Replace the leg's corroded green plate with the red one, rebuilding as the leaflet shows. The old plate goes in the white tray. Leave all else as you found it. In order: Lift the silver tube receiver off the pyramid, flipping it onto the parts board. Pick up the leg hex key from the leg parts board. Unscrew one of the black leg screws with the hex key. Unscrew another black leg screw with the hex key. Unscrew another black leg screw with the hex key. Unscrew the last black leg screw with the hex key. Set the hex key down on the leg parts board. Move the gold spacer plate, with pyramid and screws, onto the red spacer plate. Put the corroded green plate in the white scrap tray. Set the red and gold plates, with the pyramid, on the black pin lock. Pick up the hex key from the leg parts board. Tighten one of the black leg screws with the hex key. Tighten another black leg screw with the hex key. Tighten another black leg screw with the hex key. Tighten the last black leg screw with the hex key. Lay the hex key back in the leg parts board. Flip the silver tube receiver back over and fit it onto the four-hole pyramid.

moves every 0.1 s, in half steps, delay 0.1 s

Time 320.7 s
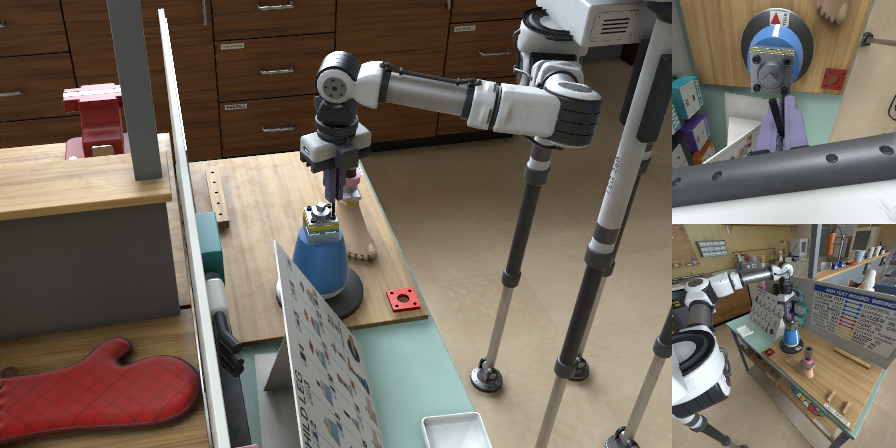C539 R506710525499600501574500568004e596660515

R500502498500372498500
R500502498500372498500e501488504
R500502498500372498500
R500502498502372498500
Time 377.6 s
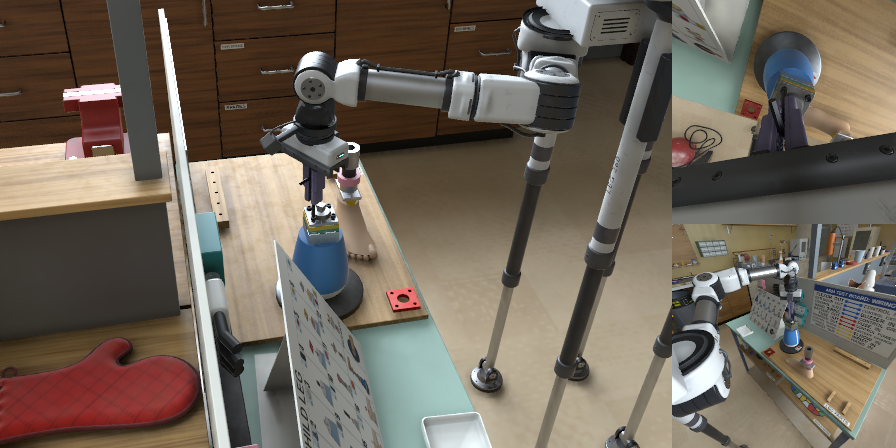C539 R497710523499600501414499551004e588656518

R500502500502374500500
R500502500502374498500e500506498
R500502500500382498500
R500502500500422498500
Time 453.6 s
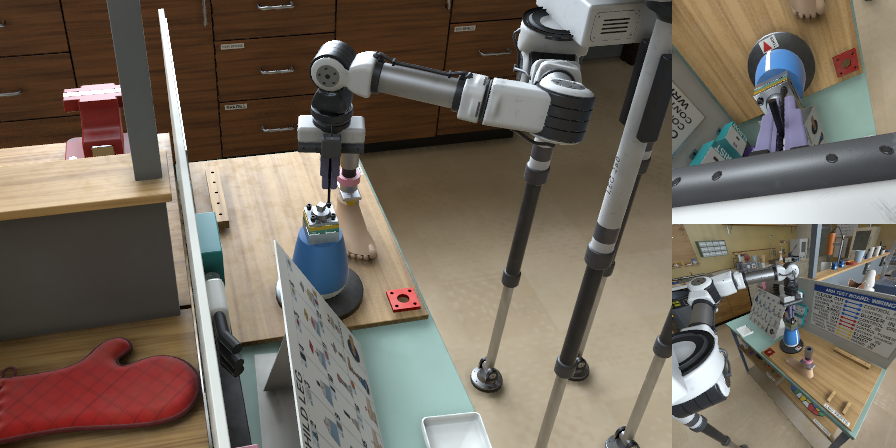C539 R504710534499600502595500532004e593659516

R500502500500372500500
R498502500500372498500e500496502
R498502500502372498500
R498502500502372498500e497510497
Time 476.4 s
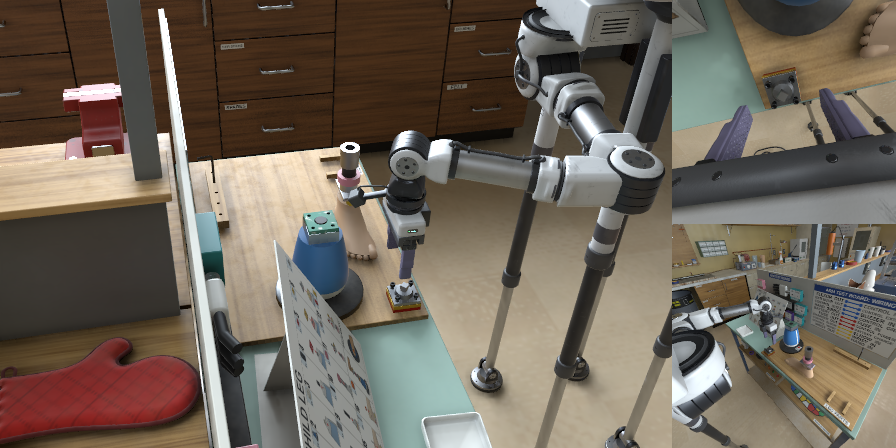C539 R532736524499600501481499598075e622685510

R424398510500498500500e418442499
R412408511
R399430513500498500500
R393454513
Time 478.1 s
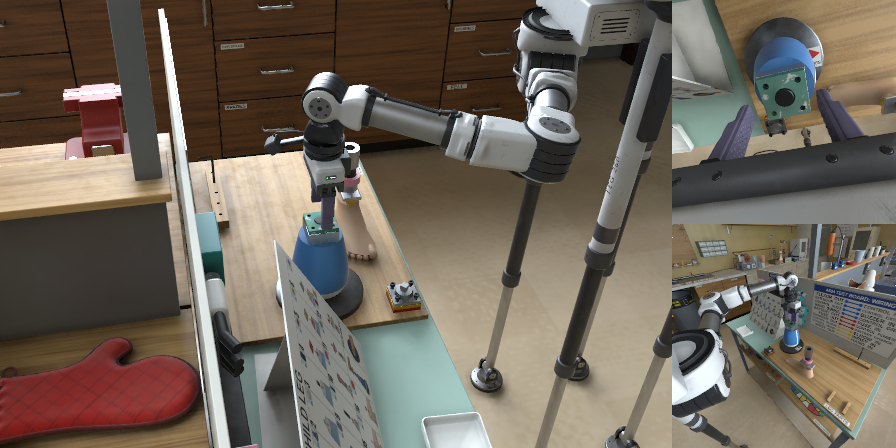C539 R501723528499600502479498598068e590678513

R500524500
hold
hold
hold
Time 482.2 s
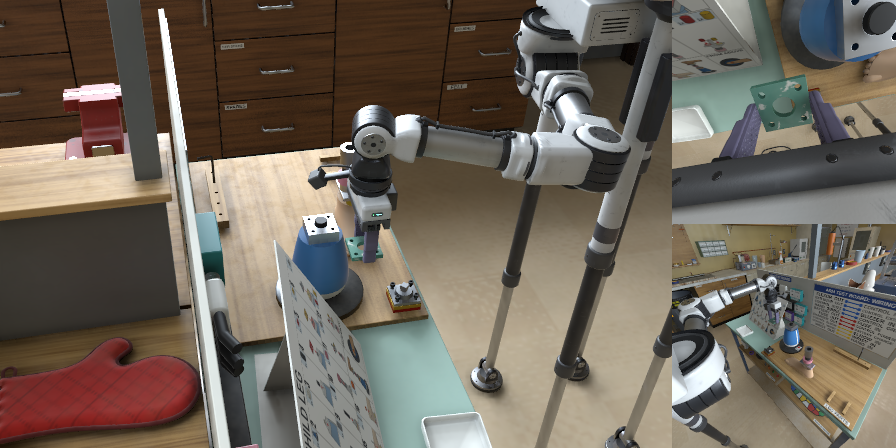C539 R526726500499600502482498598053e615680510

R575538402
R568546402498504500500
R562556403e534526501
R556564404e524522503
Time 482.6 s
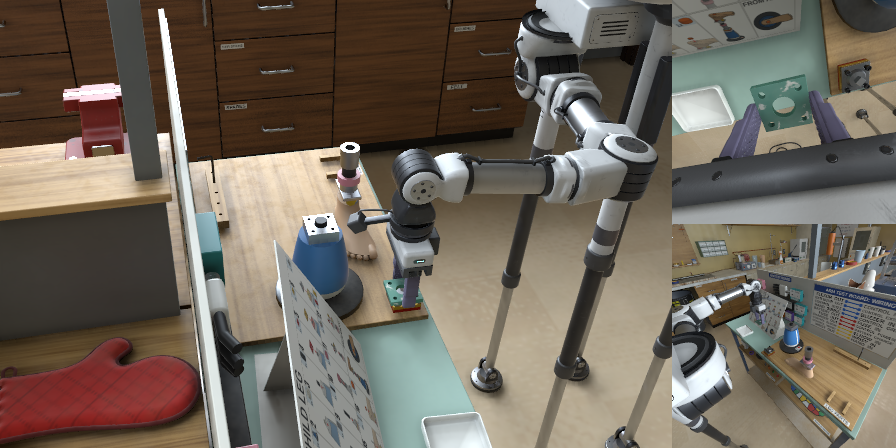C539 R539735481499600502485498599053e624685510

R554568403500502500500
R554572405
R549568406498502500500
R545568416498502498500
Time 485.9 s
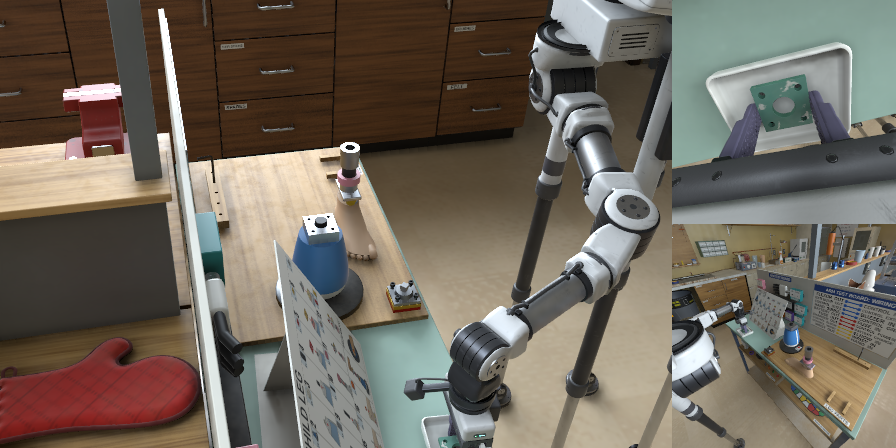C539 R556770438500600502487498599053e623702496

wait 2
R498502500
R498506500
R500510500
R500512500
R500512500
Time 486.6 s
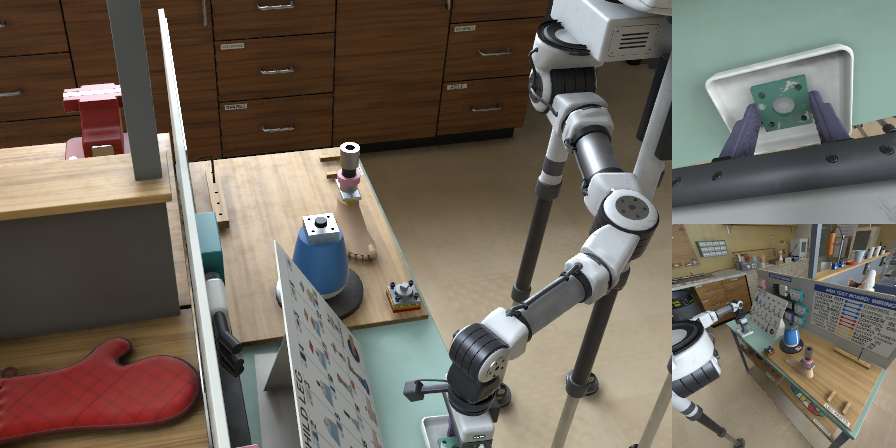C539 R555771438500600502487498599053e623702497

R500500500
hold
hold
hold
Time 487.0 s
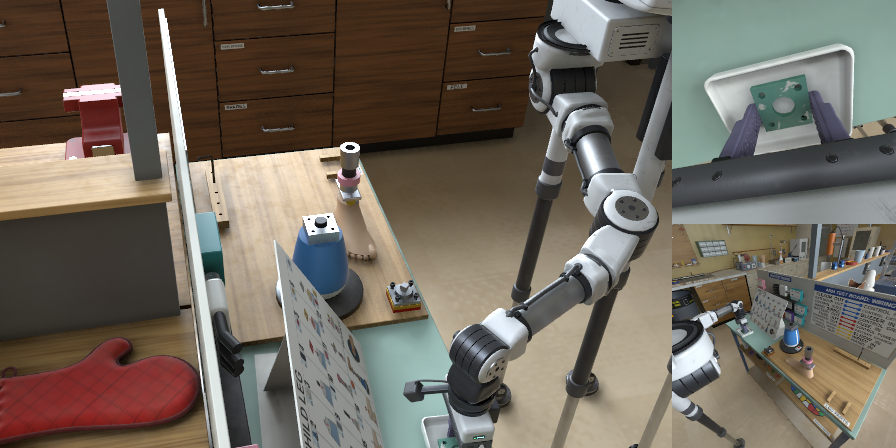C539 R555771438500600502487498599053e623702497

hold
hold
R500500502500500500509
hold
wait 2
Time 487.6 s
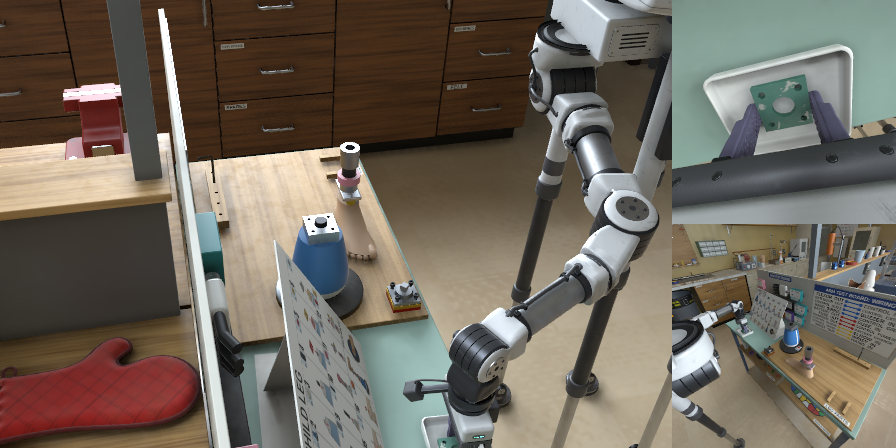C539 R555771438500600502487498599062e623702497

hold
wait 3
R500470500
R500440500
R500422498
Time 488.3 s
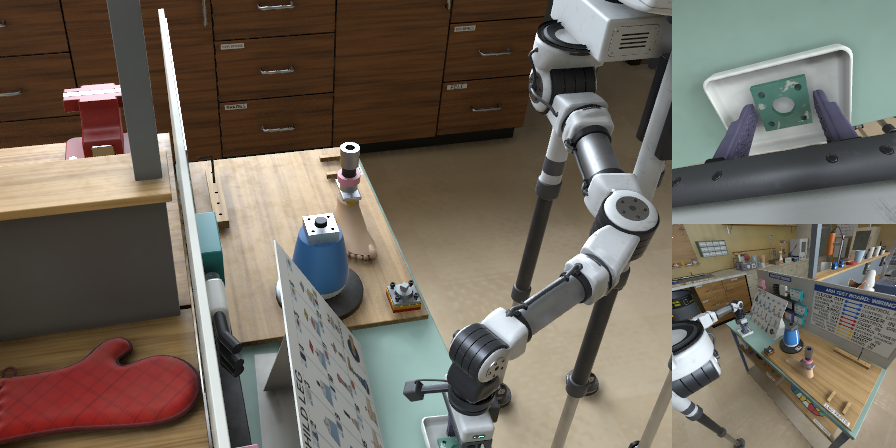C539 R555765438500600501487499599062e624700496

R500430500
R500456500e503470497
R500482500500500500500e502484498
hold
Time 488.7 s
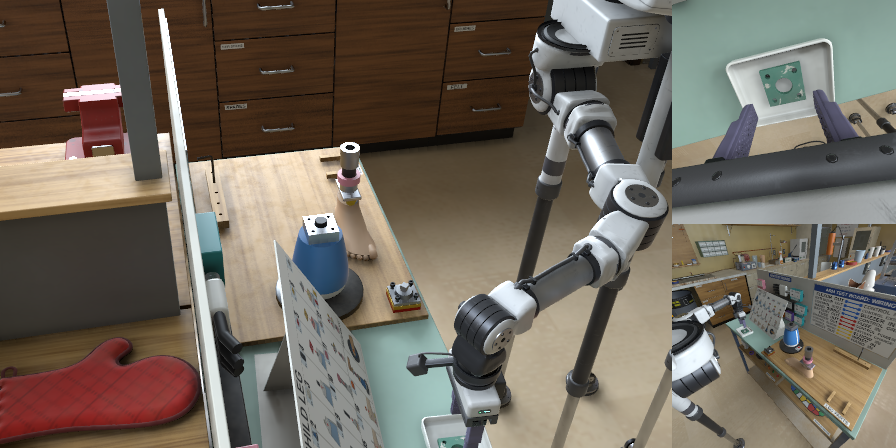C539 R555756438500600501487499599062e625695496

hold
hold
B500497500
B500490500
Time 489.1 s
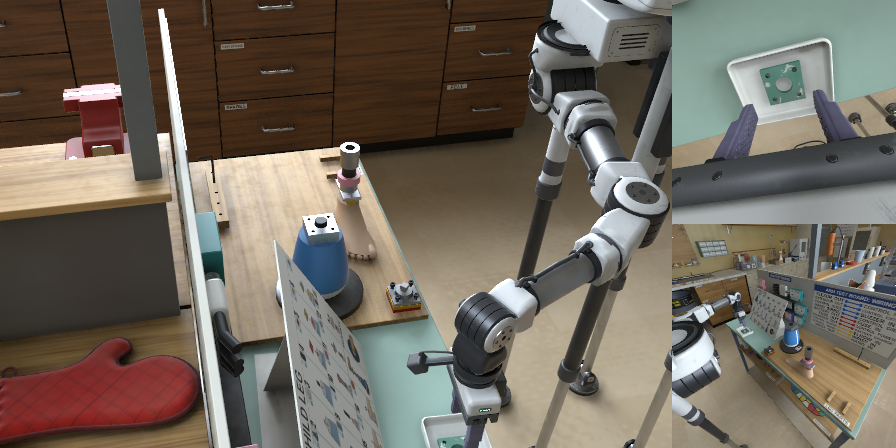C539 R555756439500600502487498599062e625695496

B500480500
B501472500
B501469499
B501472499
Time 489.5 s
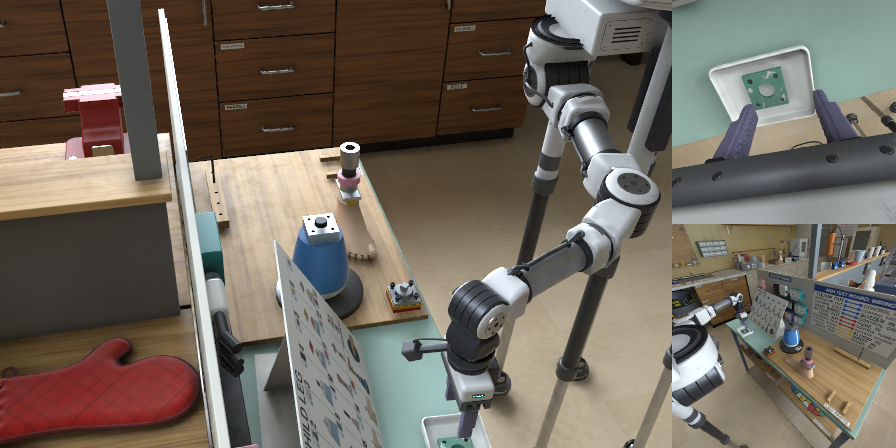C539 R552756449500600501487499599062e622695505

B500481500
B500492500
R500502498
hold
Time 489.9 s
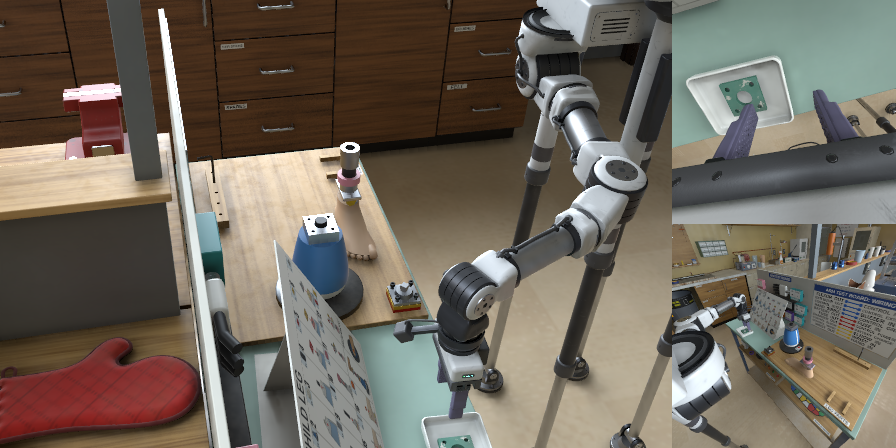C539 R552756453500600501487499599062e621695510

hold
hold
hold
hold
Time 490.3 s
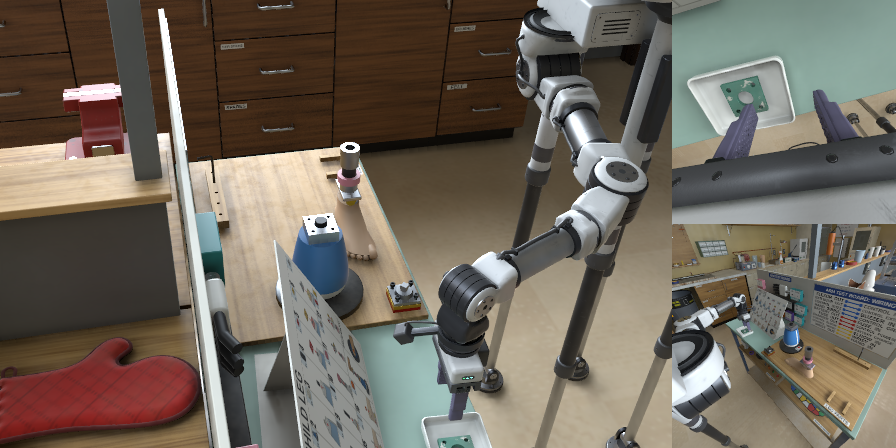C539 R552756453500600501487499599062e621695510

R493498543500498500513
R485494589
R480490622500498500500e557504510
R477488632e545500508
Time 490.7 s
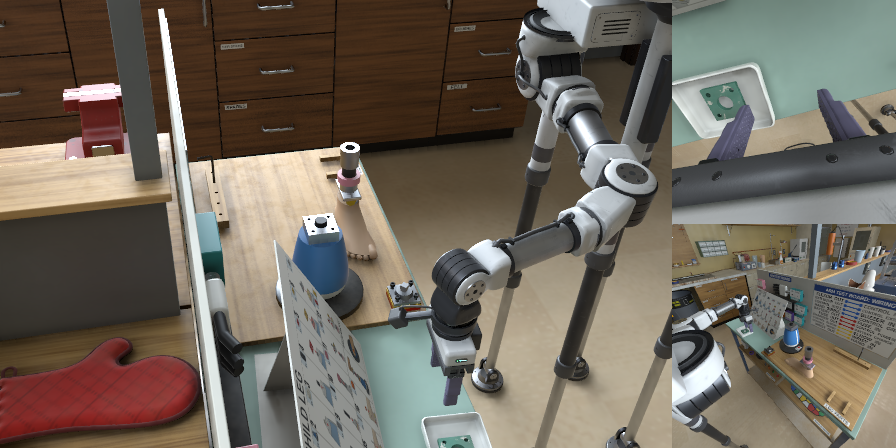C539 R549755470500600501486499599075e628696511

R476490638502496500500e537502508
R476492640502496500500e523504505
R476490640502496500500e518502504
R476490640e506504501
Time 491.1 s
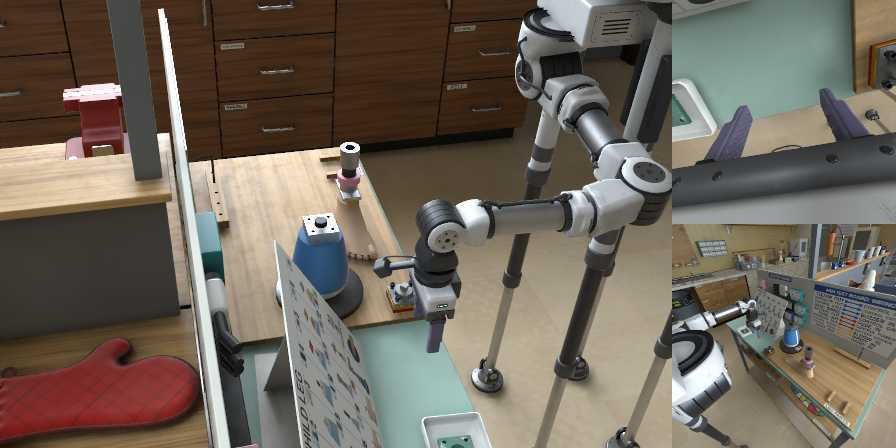C539 R544753498500600501484499599075e634696512

R476488638502496500500e496504499
R477492632
R484510601
R488524563
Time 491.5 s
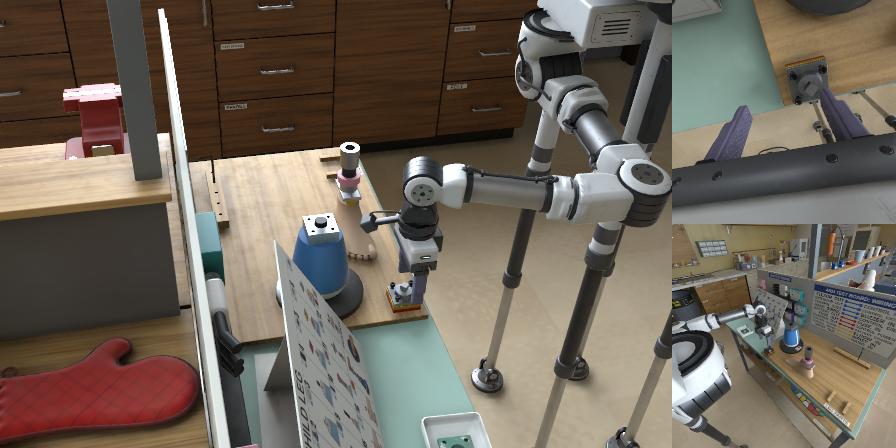C539 R541753521500600501482499598075e632698512

R494522529
hold
hold
R500500500
hold
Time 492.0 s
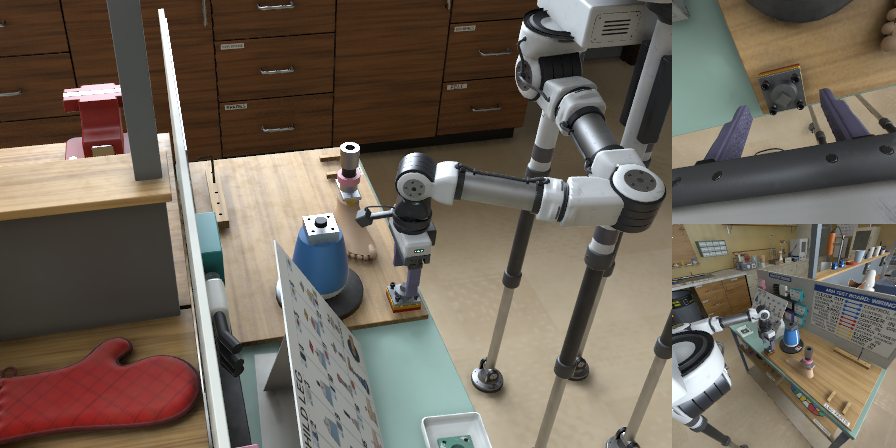C539 R540755523500600502482498598075e630700512

R502514500500500500497
R502534498
R502550498
R502550498e503518505
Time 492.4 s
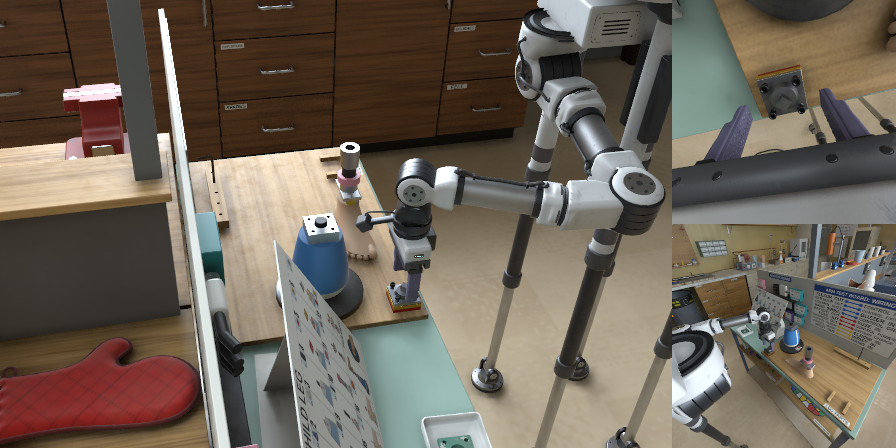C539 R541761523500600502482498598072e631703513

R502544498500500500497
R500538500
R500530500
hold
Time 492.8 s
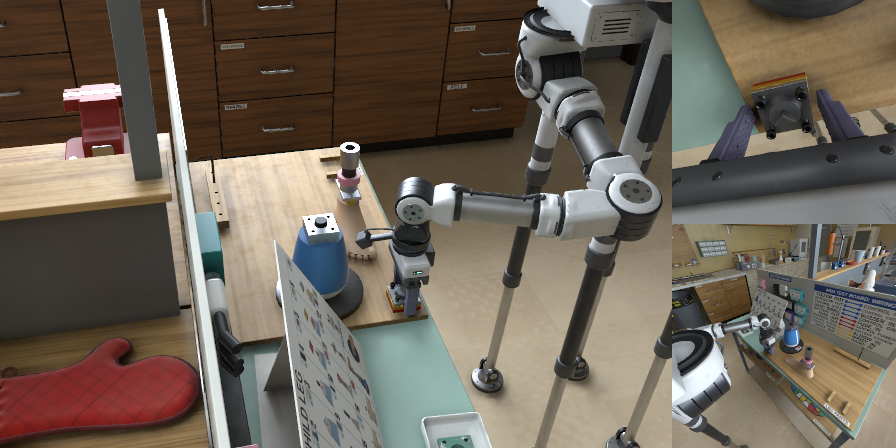C539 R541769523500600502482498598069e631706513

hold
hold
R500500500500500500494
hold
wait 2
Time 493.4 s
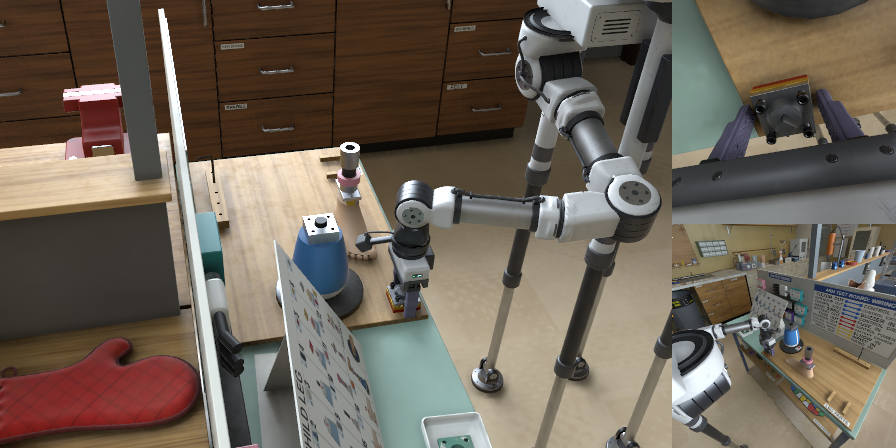C539 R541769523500600502482498598064e631706513

R500500502500500500494
hold
R500500500500500500494
hold
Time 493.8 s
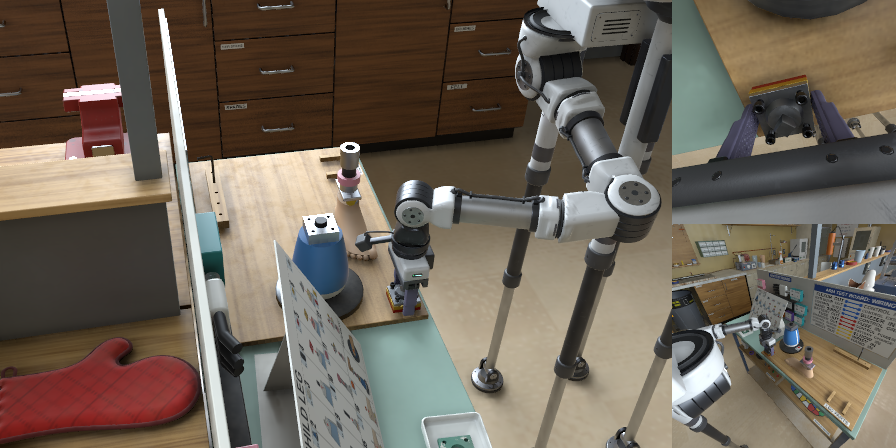C539 R541769523500600502482498598054e631706513

R500500500500500500494
hold
R500500500500500500494
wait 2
R500476500
R500456500
R500458500
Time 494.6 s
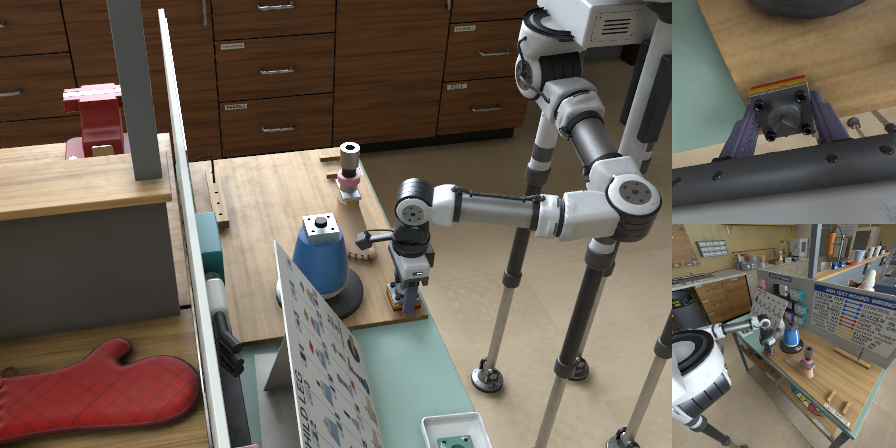C539 R541764523500600502482498598053e631705513

R500480498
hold
hold
hold
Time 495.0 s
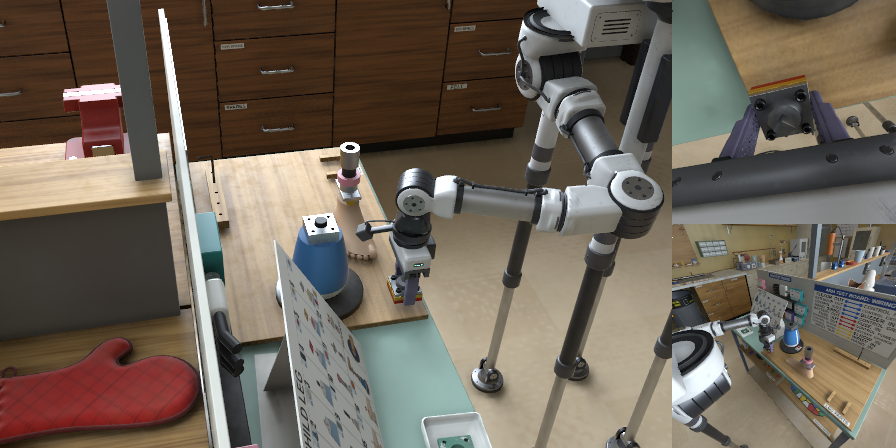C539 R541763523500600502482498598053e631704513

R493468503
R485434503e484466490
R472398504e470446485
R462380504500498500500e458438485
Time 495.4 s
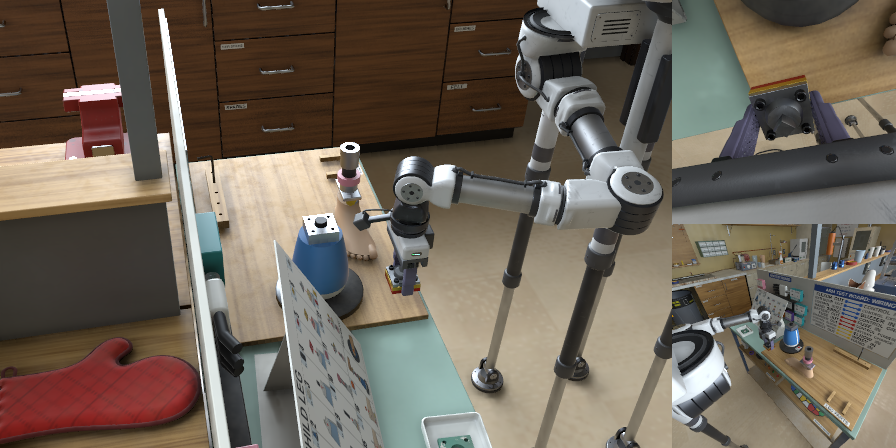C539 R537748523500600502482498598053e628698511

R454370506e446430486
R445370507500498500500e435430488
R430382509500498500500e423418496
R412398511e409408503
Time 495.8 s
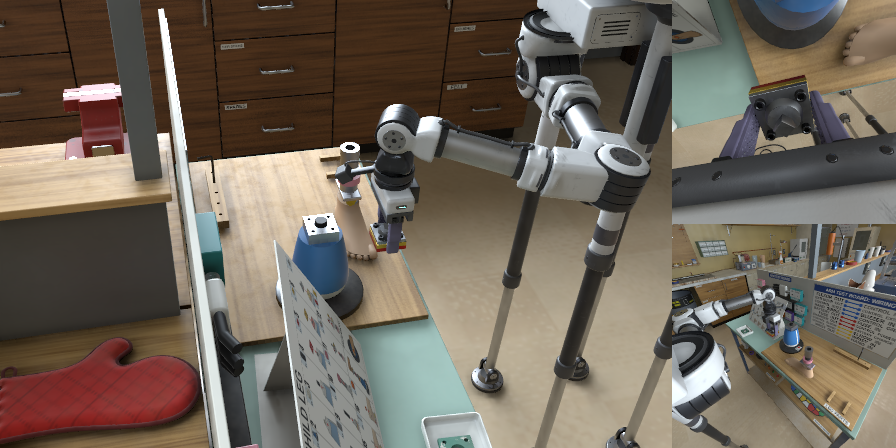C539 R525724525500600502480498598053e615683509

R390428515500498500500e389428511
R378452516e382454517
R396484516500498502500e398482519
R426500511e429496515
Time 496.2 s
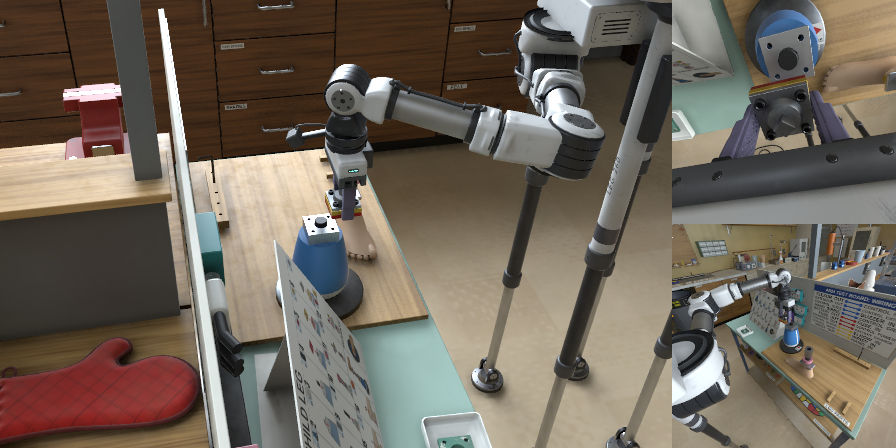C539 R505716528500600502480498598053e593673512

R465506503e468502507
R488502499
hold
hold
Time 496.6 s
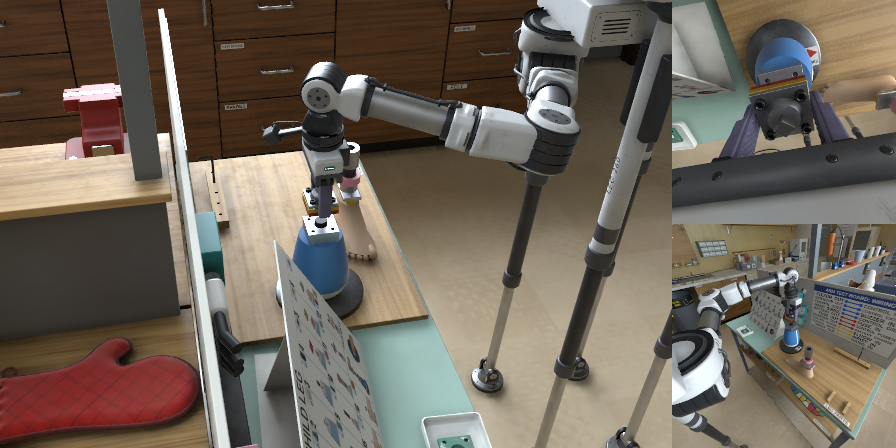C539 R501716528499600502479498598053e589673513

hold
R504514499
R506526499
R504532499
R500528500
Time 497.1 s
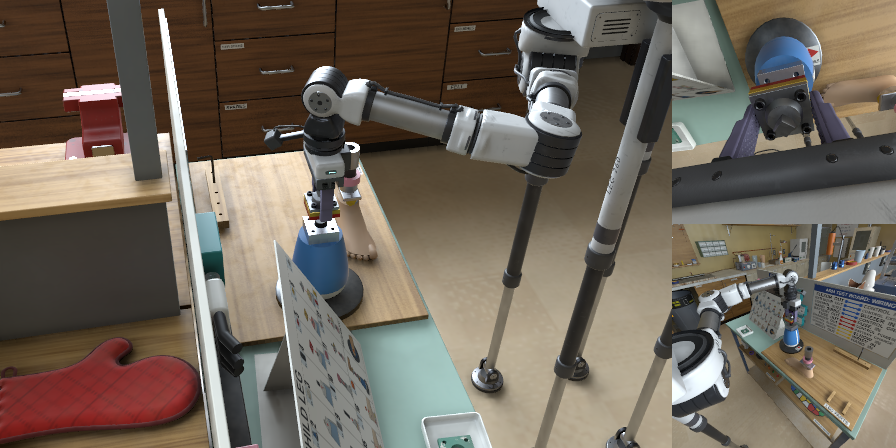C539 R501720528499600502479498598053e590675513

R500518500
hold
hold
hold
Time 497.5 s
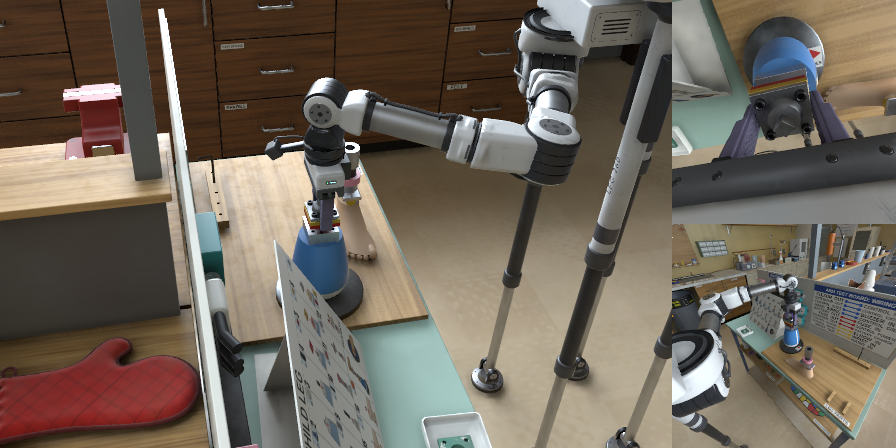C539 R501723528499600502479498598053e590677512

R500500502
R500504502
R500508502
R500510500
R500510500
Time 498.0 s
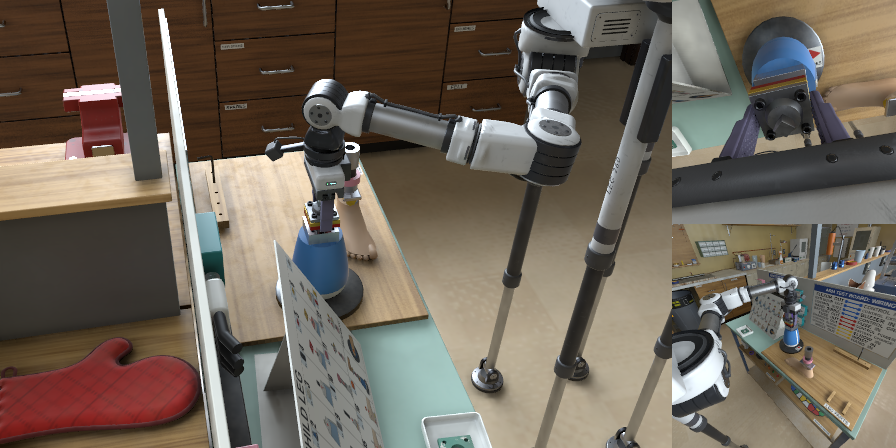C539 R501724529499600502479498598053e590678512

R500510500
R500510500
R500510500
R500508500
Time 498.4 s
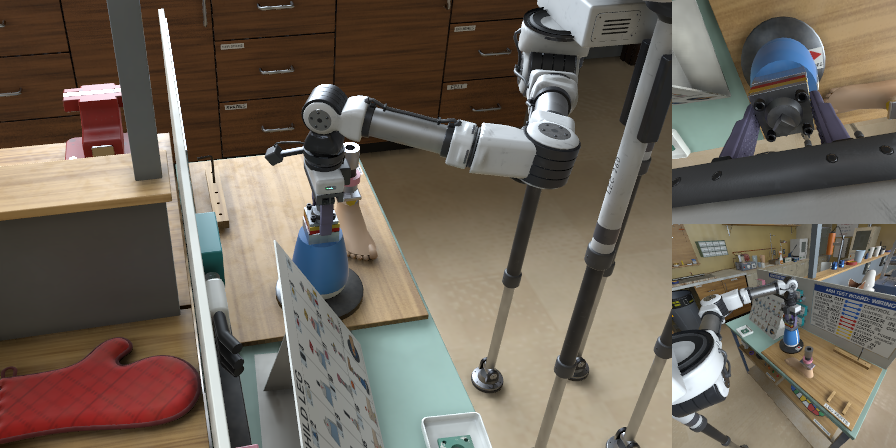C539 R501727529499600502479498598053e590679512

hold
R500500500
hold
hold
hold
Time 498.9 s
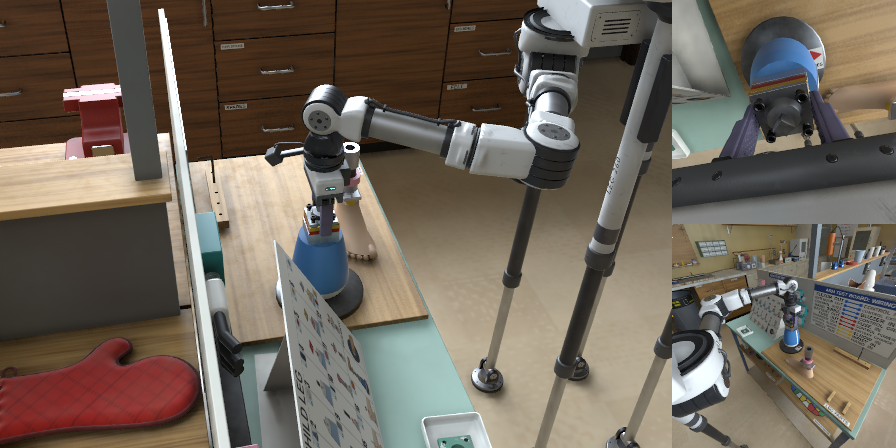C539 R501727529499600502479498598053e590679512

hold
hold
R500500500500500500515
hold
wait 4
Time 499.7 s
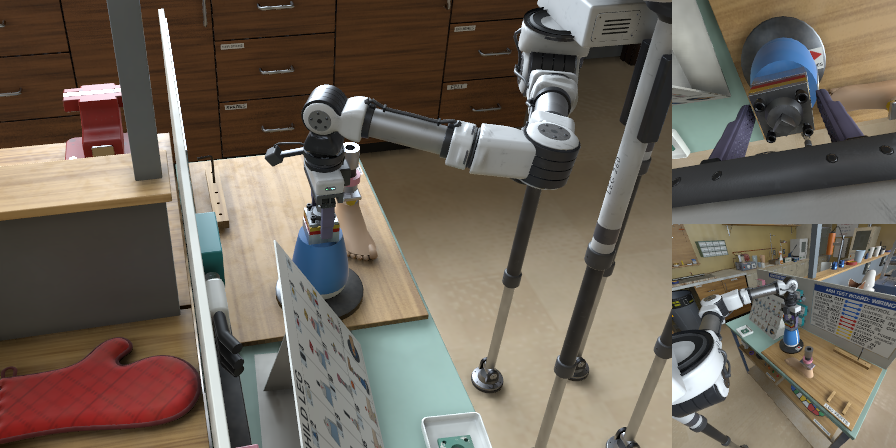C539 R501727529499600502479498598068e590679512

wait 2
R500470500
R500440500500500500494
R497414505
R490418516500498500500e479454512
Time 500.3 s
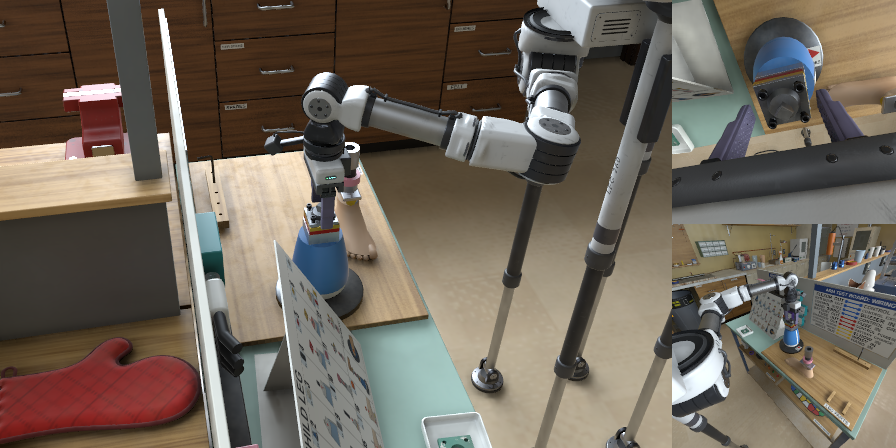C539 R501717529499600502479498598067e589675513

R465444548500496500500e457462519
R441480581500494500494e430476528
R424504606500494500500e410494536
R421512610500494500494e407494543
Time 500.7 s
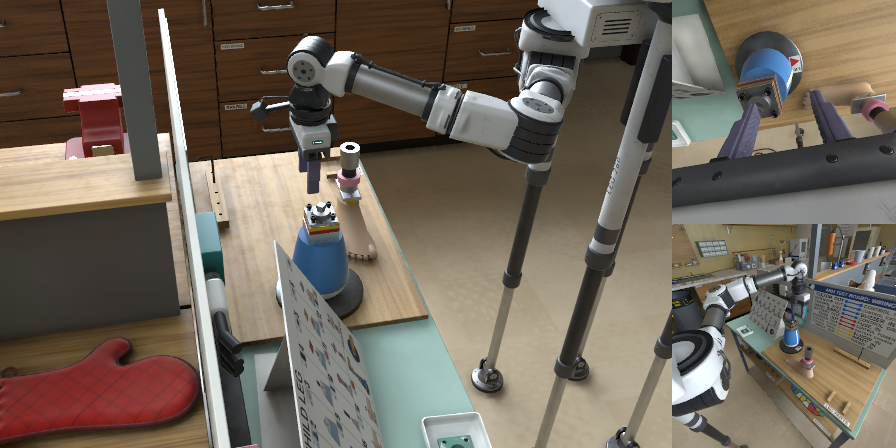C539 R489710546499600501475498597051e577669518

R423512610500492500500
R423514610500492500494
R423518610500494500500
R423524608500494500494e411506569
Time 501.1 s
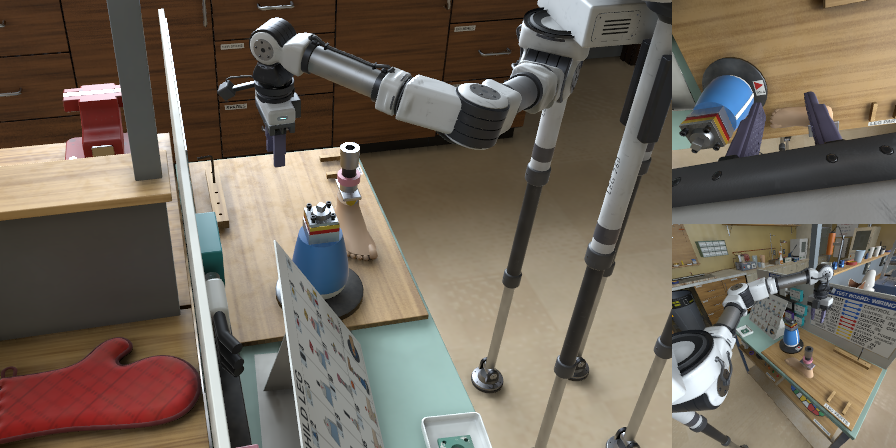C539 R474714568500600501471499596039e558670529

R424532606500494502500e419506572
R426536605500494502494e421510579
R427546603500494502500e424522584
R429552601500494500494e429524591
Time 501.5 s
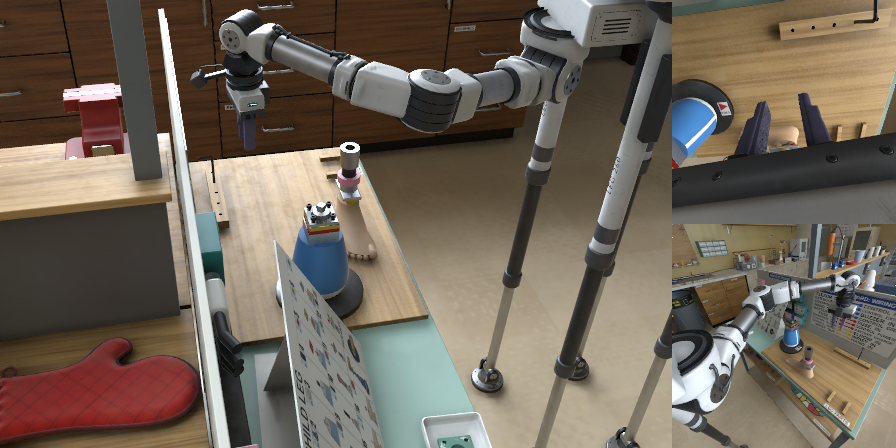C539 R461720586500600501467499594032e541672546

R429558601502494502500
R430558597502494502500
R433560592500496502500
R441562581500496502500
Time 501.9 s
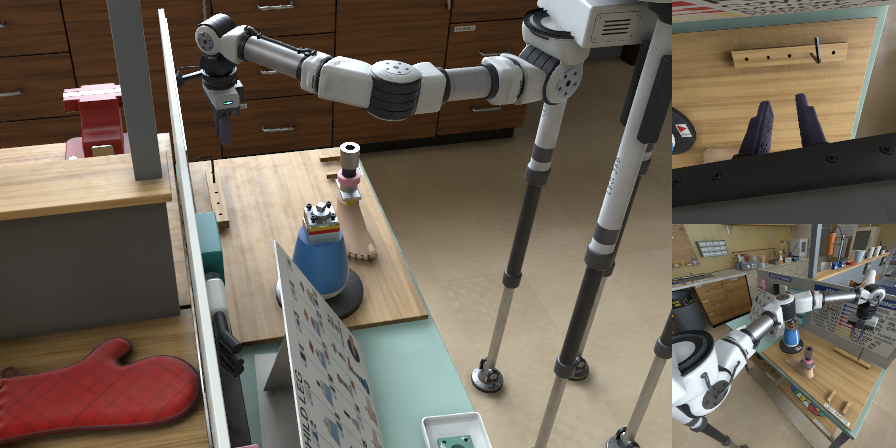C539 R446733608500600501463499593026e529679566

R462564553e473530570
R481560522e489526530
R495538503
R500518500500500500500
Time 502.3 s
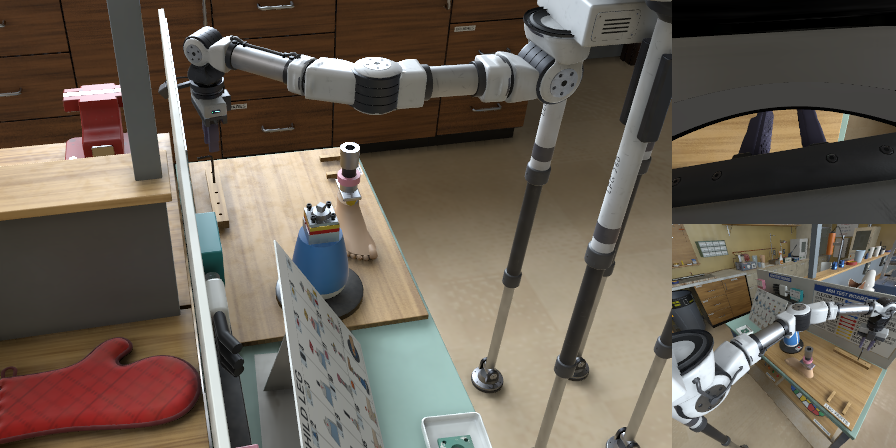C539 R442743613500600502462498593026e525684576

hold
hold
hold
R498520498
R498540498
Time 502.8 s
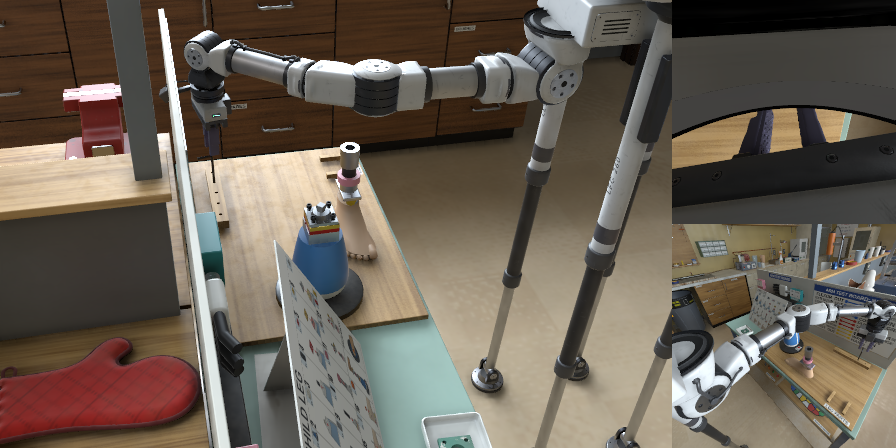C539 R442744613500600502462498593026e525685576

R500556498
R500556498
R500554498
R500548498
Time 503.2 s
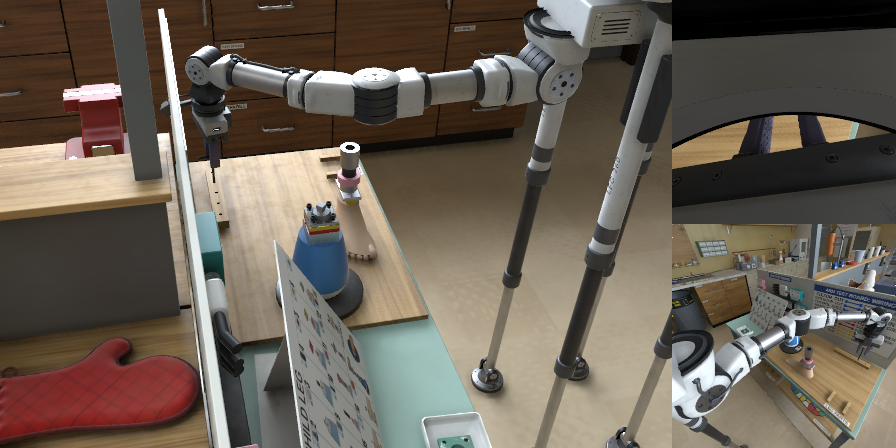C539 R442755613500600502462498593026e525691576

R500530500
R500512500
hold
hold
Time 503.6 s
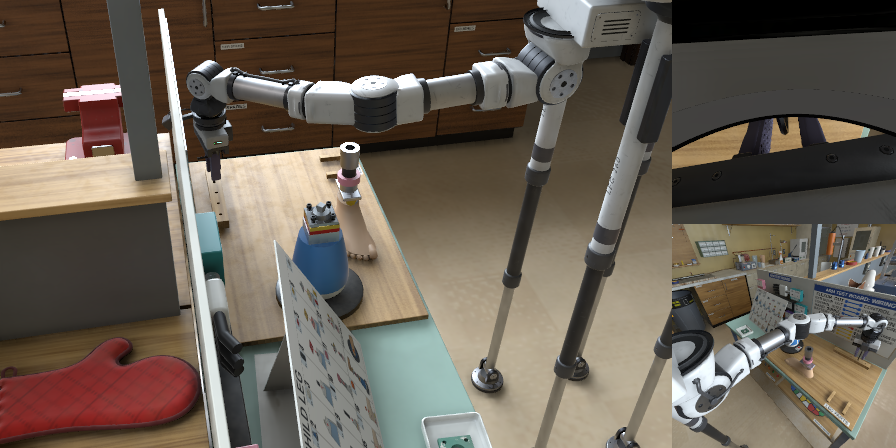C539 R442759613500600502462498593026e525693577

R500500500500500500474
hold
hold
hold
hold
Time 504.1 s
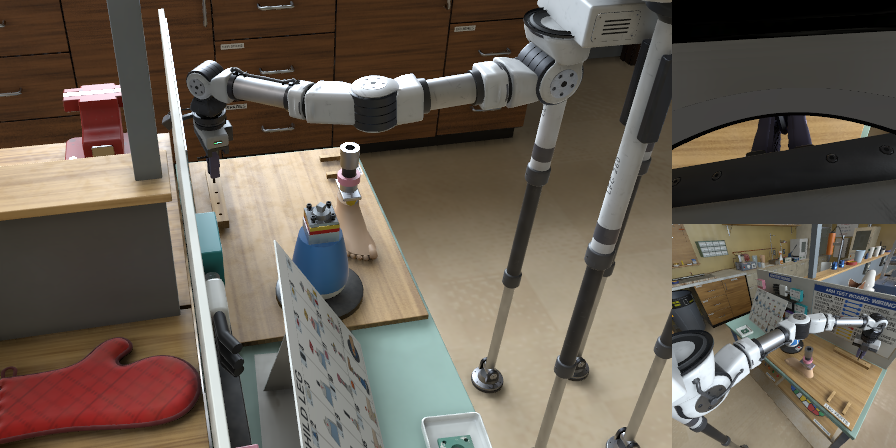C539 R442759613500600502462498593005e525693577

hold
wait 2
R500474498e498478498
R500446498
R500426498
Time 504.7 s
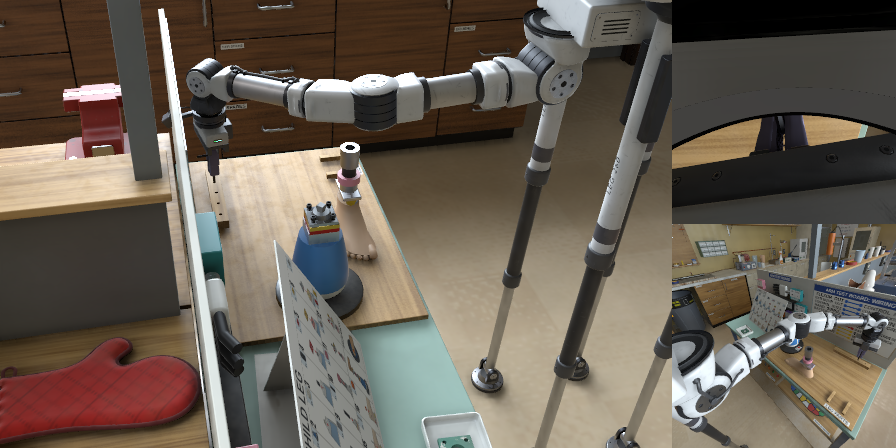C539 R442754613500600502462498593005e525690576

R500434500
R500458502
hold
R500498500
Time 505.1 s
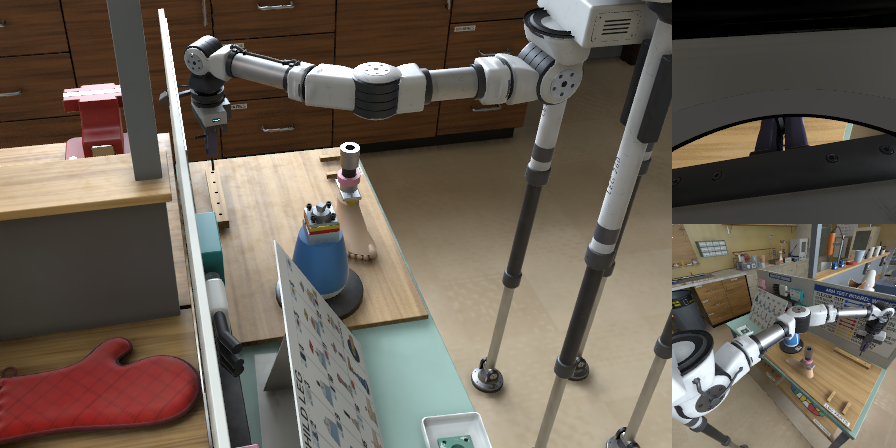C539 R442745613500600501462499593005e525686576

hold
hold
R520474474500490500500
R541444445500480500500e528464420
R556420420500472500500
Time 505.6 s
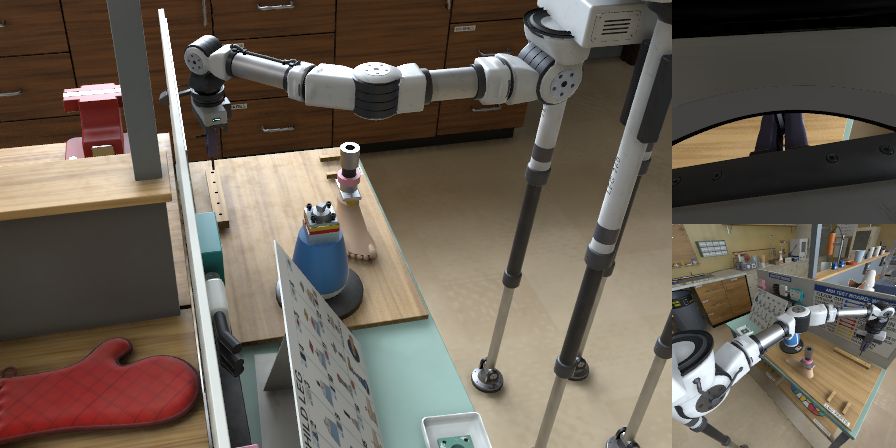C539 R445740608499600501456499590005e528683568

R563414416500470498500
R566410412502468498500
R567410410502468498500e563452409
R567410408500466498500e564450420
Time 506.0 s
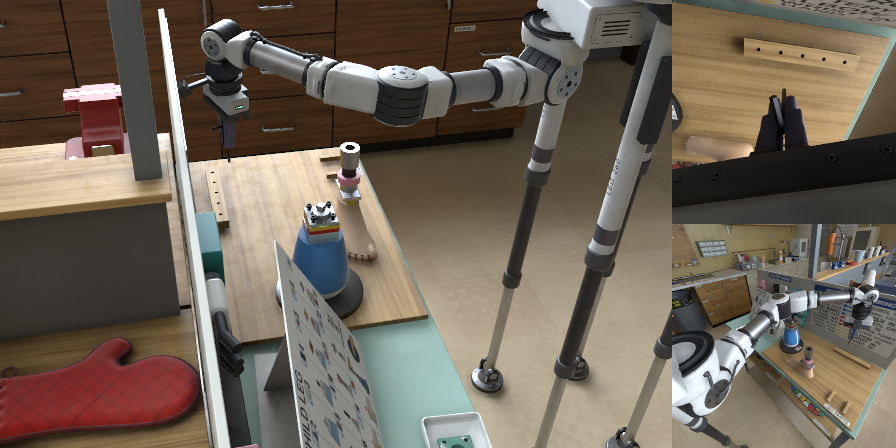C539 R456725593499600502441498581005e539674549

R567412410500466498500e569448429
R571422407500462498500
R575432400500458498500
R579452392500450498500
